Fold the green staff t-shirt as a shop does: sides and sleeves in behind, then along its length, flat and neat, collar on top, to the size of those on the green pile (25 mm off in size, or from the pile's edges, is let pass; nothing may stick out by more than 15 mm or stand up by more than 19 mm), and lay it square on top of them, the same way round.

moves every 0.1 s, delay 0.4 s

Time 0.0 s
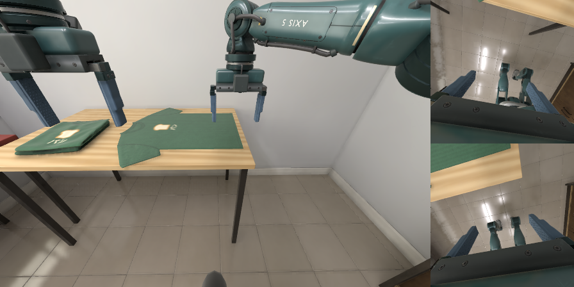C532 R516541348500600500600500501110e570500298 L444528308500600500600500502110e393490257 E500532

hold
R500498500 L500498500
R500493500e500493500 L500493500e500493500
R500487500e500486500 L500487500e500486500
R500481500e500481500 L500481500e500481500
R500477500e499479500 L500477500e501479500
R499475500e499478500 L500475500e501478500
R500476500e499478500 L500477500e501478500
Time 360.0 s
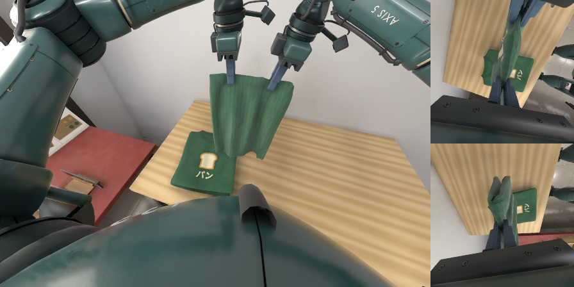C550 R543555353484598512480508402007e599528292 L516554356512599506480509402007e442517323 E512550

B501522505
B501520505
B501517504
B500514504
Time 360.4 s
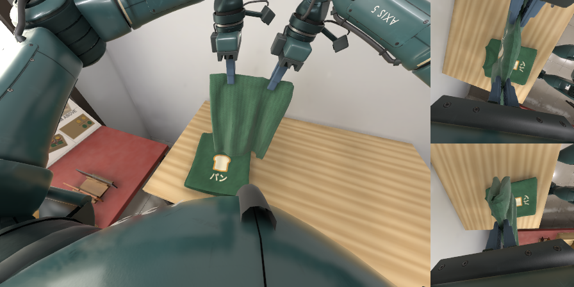C549 R543555353484598512480509402007e599528292 L516554356512599506480509402007e442517323 E512550

B500510503
B500507502
hold
hold
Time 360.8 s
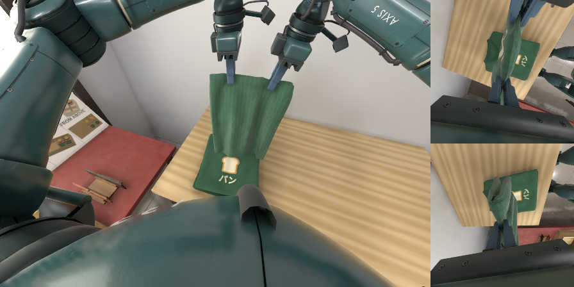C550 R543555353484598512480508402007e598528292 L516554356512599506480509402007e441517323 E512550

hold
hold
hold
hold
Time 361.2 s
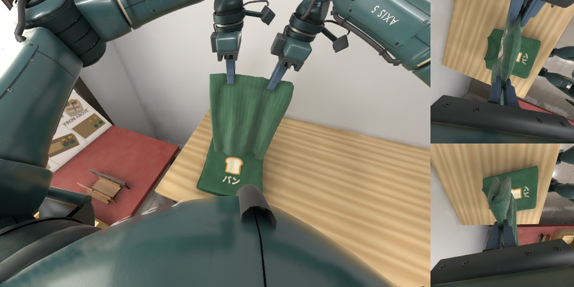C550 R543555353484598512480508402007e597528292 L516554356512599506480509402007e440517323 E512550

E495500
E478500
E459500
E450500
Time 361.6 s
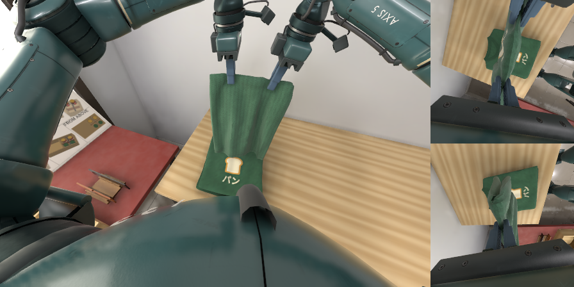C550 R543555353484598512480508402007e597528292 L516554356512599506480509402007e440517323 E512550

E462500
hold
hold
hold
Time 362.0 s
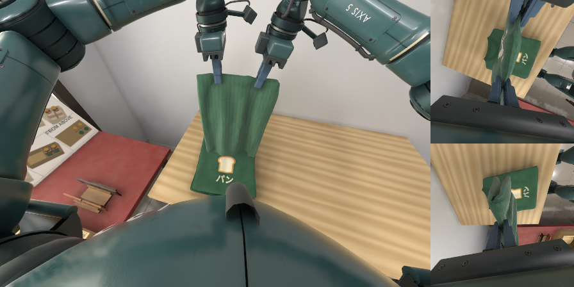C550 R530555357482598510490508401007e590528302 L502554357511599508490509401007e431516316 E506550

hold
hold
hold
R500500503501500500500 L499500503501500500500
